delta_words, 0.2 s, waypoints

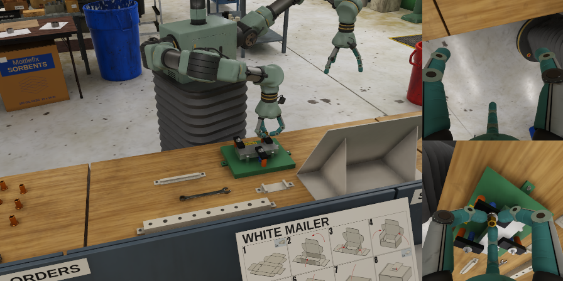R 190 717 1214, -1 100 0, 29 0 -96, 21, tips 0 -19 133, 16 9 133, -16 9 133. L 527 553 1491, 0 100 0, -83 0 -56, 142, tips 0 82 147, 71 -41 147, -71 -41 147. Base. Camera 788, -2 52 86, 100 3 0

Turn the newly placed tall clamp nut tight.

R right 1 ccw 30 open 1t500501499i500500500m500500500 L left 1 tipaway 0 B500500500
